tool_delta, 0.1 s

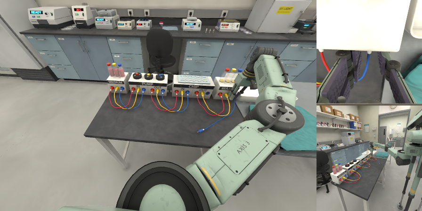R 474 445 493, 0 100 0, 100 0 -5, 24. Base. Head 5 47. Camera 510, 0 73 68, 100 0 0

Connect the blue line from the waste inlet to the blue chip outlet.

R493495487500500485500
